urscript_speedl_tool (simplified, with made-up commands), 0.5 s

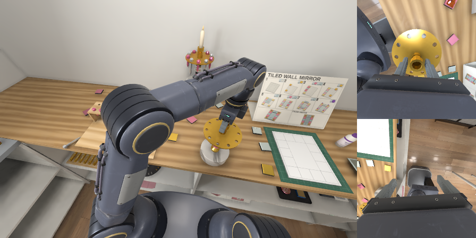R 498 312 -1, 0 100 0, 7 0 -100, 110. L 185 409 322, 0 100 0, 55 0 83, 45. Base. Head 8 49. Camera 1504, 0 75 66, 100 0 0

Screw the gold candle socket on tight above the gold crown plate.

right: speedl(in_tool([0.000, 0.000, 0.000, 0.00, 0.00, 0.00]), a=5)
right: rq_move(0)
left: speedl(in_tool([0.000, -0.001, 0.000, 0.00, 0.01, -0.79]), a=5)
left: rq_move(150)
set_base([0.000, 0.000, 0.000])
set_head([0.00, 0.00])
